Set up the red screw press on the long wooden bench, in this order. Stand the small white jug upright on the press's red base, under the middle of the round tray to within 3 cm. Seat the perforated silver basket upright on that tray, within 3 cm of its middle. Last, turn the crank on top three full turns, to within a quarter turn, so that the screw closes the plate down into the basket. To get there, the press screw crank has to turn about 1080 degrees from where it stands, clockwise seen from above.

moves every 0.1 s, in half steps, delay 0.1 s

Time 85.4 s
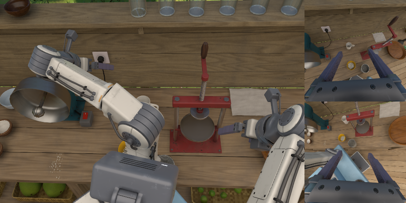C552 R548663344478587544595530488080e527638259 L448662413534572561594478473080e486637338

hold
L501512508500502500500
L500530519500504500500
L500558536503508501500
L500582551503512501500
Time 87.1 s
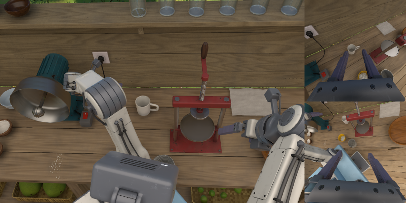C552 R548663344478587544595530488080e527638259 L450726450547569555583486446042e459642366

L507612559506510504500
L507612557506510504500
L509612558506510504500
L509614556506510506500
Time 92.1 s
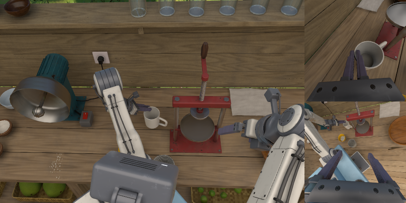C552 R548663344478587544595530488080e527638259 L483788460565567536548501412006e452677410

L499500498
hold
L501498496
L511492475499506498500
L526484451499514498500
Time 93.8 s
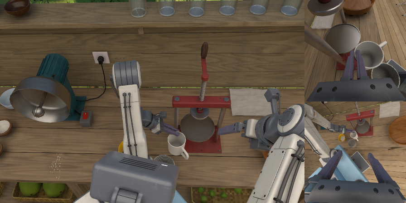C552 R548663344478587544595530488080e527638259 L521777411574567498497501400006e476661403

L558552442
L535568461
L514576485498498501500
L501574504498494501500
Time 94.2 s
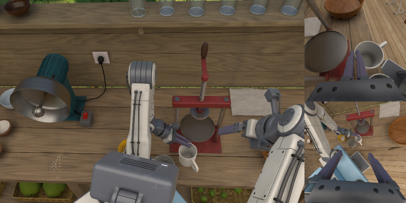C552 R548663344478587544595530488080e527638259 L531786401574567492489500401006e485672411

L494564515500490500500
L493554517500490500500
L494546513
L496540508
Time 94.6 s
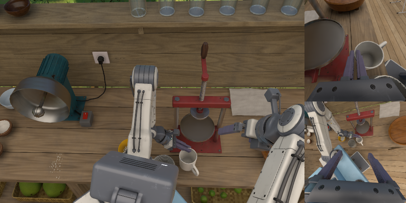C552 R548663344478587544595530488080e527638259 L531798404575567496494500400006e484684418

L499530503
L500522500
L500512500
hold
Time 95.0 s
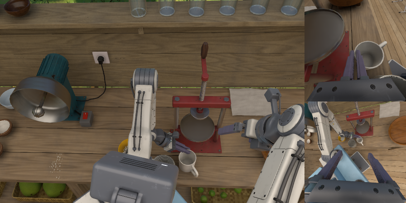C552 R548663344478587544595530488080e527638259 L531803404574567496495500400006e484689420

hold
L500502500500500500523
hold
hold
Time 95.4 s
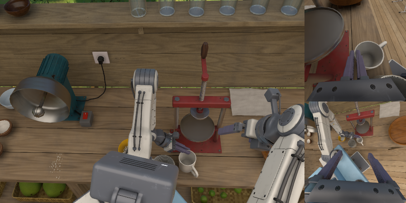C552 R548663344478587544595530488080e527638259 L531804404574567496495500400028e484689420

hold
L497498499
L489490499
L477478501
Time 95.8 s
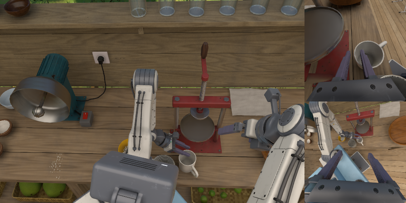C552 R548663344478587544595530488080e527638259 L530804404574567496495500400029e484689420

L461464503
R501502502 L451450504
R506518511501496502500 L443436511
R510542522501490502500 L441424520500498500500
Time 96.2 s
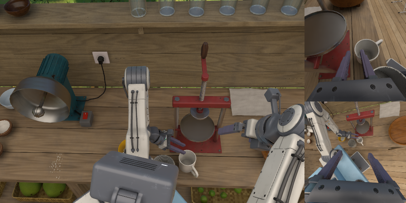C552 R548664345477587544595530489080e528638259 L522795405574567496495500400029e474680416

R515572537501484504500 L441410533
R517596543504480505500 L445402542499498498500
R514614542510480503500 L449396549
R510622537513482502500 L452394552499500498525
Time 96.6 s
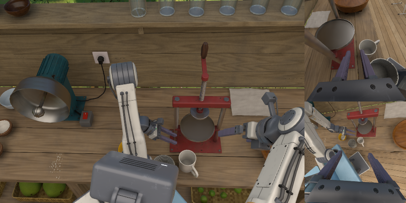C552 R551680352470585543594533500080e530637264 L512778412575566498497500400029e466663403

R503626528517484501500 L459390552500500500500
R501626521518486498462 L465390552
R498628518518486498500 L472388554498500501500
R497626516518486498500 L478386554
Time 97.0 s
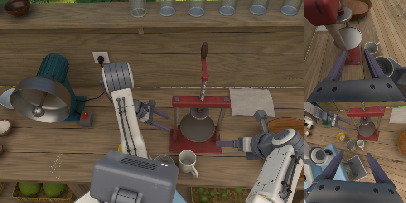C552 R551702357466580549594532513042e532637267 L505758422575566498497500400054e466651389

R495628516518486498500 L487386555496500501500
R495628516520486495500 L497386554497500503500
R497628516518486496500 L507384552
R498628518515484495500 L516384552498498501500
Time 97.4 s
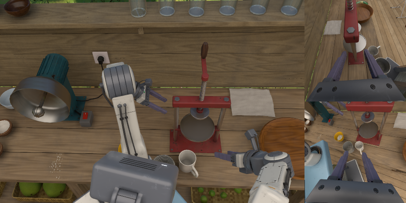C552 R550726360462575554592529525042e539637276 L504737432573568496497498400054e469646380

R497628516515486495500 L523384549
R497628516515486495500 L529384547
R496628512513488494500 L538384542500496500500
R494628513513488494500 L543384540501496497500
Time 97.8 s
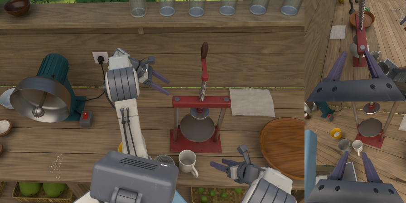C552 R550749363459571557590525535042e553642295 L508716441573568497498498400054e472643376

R489628510514488491500 L548384536501494497500
R486628509516490490500 L550386534501494496500
R484628508515492489500 L553386532502494495500
R483628506516494486500 L553386531502494495500
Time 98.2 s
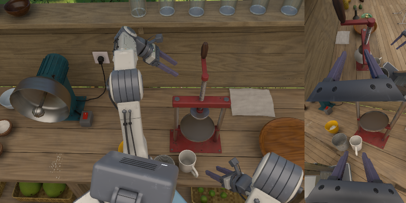C552 R547772364458568560589517543042e566657315 L517696447574567500502499400054e475642374

R482628504516494484500 L555388532502494495500
R484624501517496482500 L553392531502494495500
R485604499516498484500 L544410525
R486580496513500487500 L533432516501496496500
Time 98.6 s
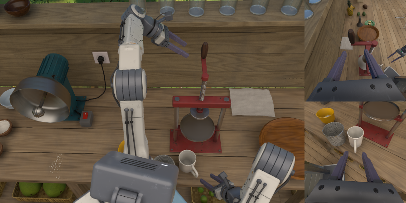C552 R544794365462565566589504546042e574680332 L527676452576565504505500400054e478644377

R490546497 L518462511
R495520498 L510482503
hold
hold
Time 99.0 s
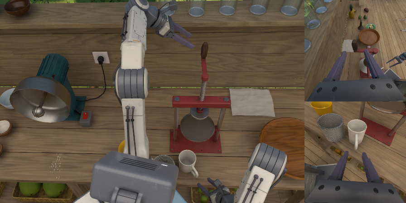C552 R543800365465564568589500546042e575688336 L529672453576564505506500400054e478644378

hold
R493514515
R484530533500498500500
R473552556
R467562570500498500500
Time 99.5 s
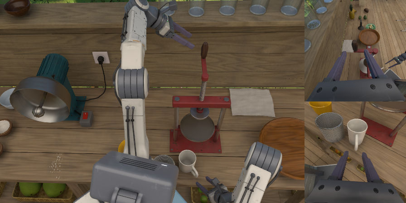C552 R540805370464564568588500547042e570692340 L529672453577564505506500400054e478644378

R464564569500498500500
R469554559
R478540541
R484526529
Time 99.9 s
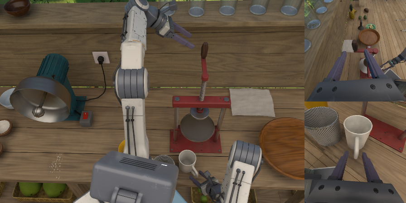C552 R535815381463564567588500548042e562701347 L529672453577564505506500400054e478644378

R493514515
hold
hold
R499500498500500500460
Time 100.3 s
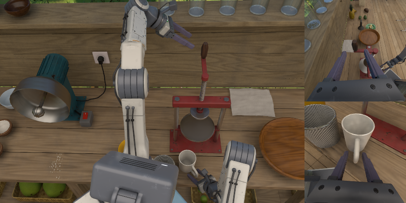C552 R534817383463564567588500548042e560703348 L529672453577564505506500400054e478644378

R499500498500500500460
R499500498500500500463
R500500500
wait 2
R500488500
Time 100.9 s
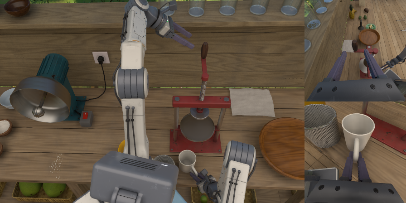C552 R534817383463564567588500548012e560703348 L529672453577564505506500400054e478644378

R501478502
R505466513500498500500
R508464525502496499500
R513474532502496499500
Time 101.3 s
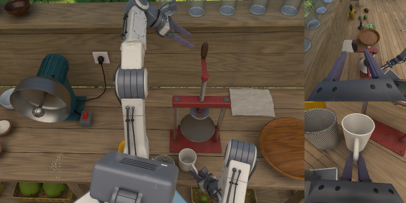C552 R534812384463565567587500548012e560698347 L529672453577564505506500400054e478644378

R513486532502496499500
R510496522
hold
R503500501501500502500
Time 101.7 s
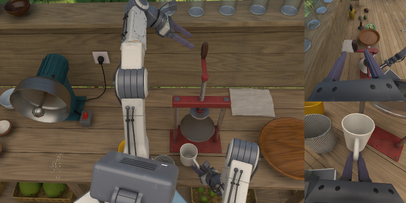C552 R536811389462564566587499550012e560696346 L529672453577564505506500400054e478644378

hold
hold
R508500523500496500500
R516502545500494500500
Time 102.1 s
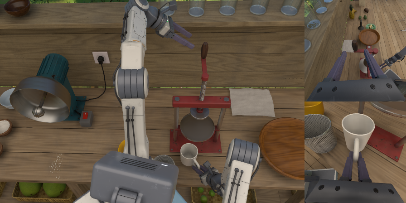C552 R537811389461564566586500550012e561697346 L529672453577564505506500400054e478644378

R526504571500490500500
R532504582500490500500
R535502585502490499500
R533500579502492499500
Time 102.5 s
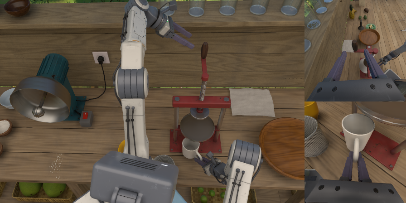C552 R542812403457564563583500556012e563700346 L529672453577564505506500400054e478644378

R531500572502492499500
R526500563500494500500
R521504548500494500500
R514508535
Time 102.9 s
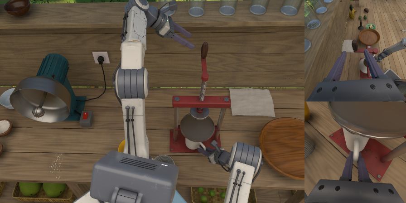C552 R547812415454565561580500560012e564705347 L529672453577564505506500400054e478644378

R509514520
R503516509
R501512502
hold
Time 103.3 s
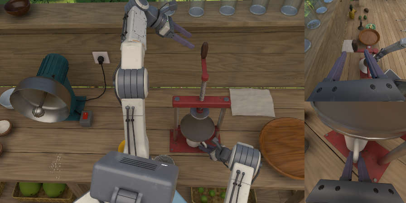C552 R548815418454565561580500560012e565709347 L529672453577564505506500400054e478644378

hold
hold
R500500500500500500522
hold
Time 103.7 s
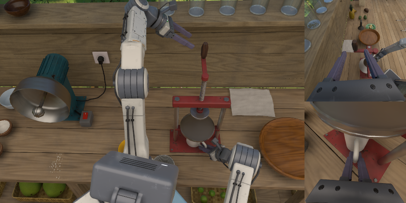C552 R548815418454564561580500560032e565709347 L529672453577564505506500400054e478644378

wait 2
R502496495
R510490486
R520482472
R531474460
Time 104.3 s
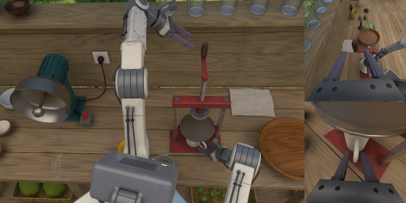C552 R549814416454564561580500560034e566707346 L529672453577564505506500400054e478644378

R531466447500498500500
R522462440501494502500
R497462429501490502500
R463462422501484504500
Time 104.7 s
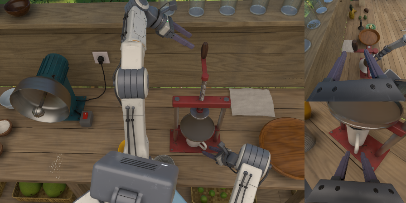C552 R553808407453564561579500562034e571699342 L529672453577564505506500400054e478644378

R432462418502478506508
R413462420504474507500
R404462423504474507500
R399462427504474507500
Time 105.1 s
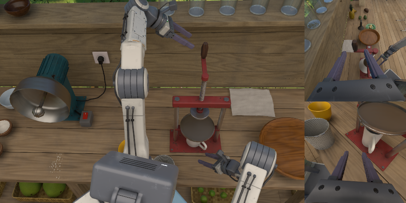C552 R542801392443561555570501571042e569690340 L529672453577564505506500400054e478644378

R398460429504474507500
R398460431504474507500
R398462431506476506500
R396462432506476506500
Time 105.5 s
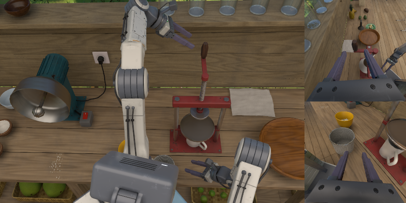C552 R523794380433557547558501581042e561684341 L529672453577564505506500400054e478644378

R407464439506478506500
R426472449504482505500
R452480466501488504500
R475490481
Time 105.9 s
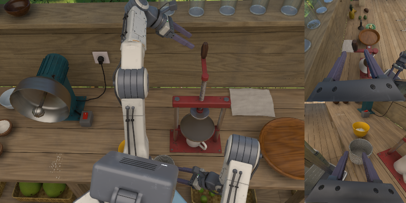C552 R508788369426554540548500588042e554681341 L529672453577564505506500400054e478644378

R492496494501498502500
hold
hold
hold
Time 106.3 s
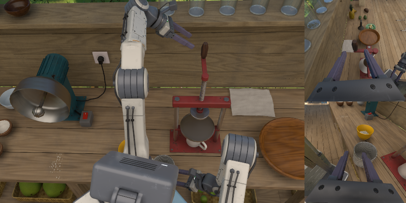C552 R506788368425553539546500589042e553681341 L529672453577564505506500400054e478644378

R484516508
R466534518
R444556528
R434568535
